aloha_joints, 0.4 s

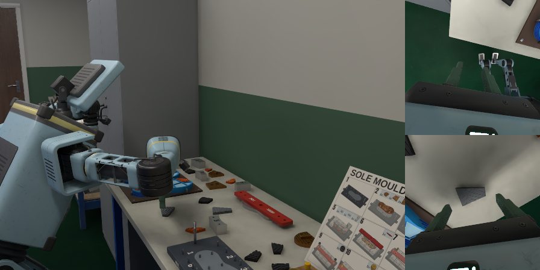R joints 126 81 -90 136 94 -93 -80, 353 -340 46, 0 -1 -100, -70 -72 1, 102. L joints 137 62 -85 134 108 -98 -123, 362 250 124, 0 -1 -100, -28 -96 0, 44. Torso joints 355. Base. Camera -440 -1464 584, 64 74 -21, 75 -66 -1
[2.386, 1.089, -1.492, 2.338, 1.890, -1.706, -2.150, 0.40, 2.206, 1.405, -1.576, 2.380, 1.644, -1.631, -1.396, 0.93, 0.355, 0.000, 0.000, 0.000]

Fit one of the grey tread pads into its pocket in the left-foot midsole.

[2.386, 1.088, -1.492, 2.338, 1.890, -1.706, -2.149, 0.40, 2.191, 1.406, -1.584, 2.382, 1.623, -1.619, -1.399, 0.76, 0.355, 0.000, 0.000, 0.000]
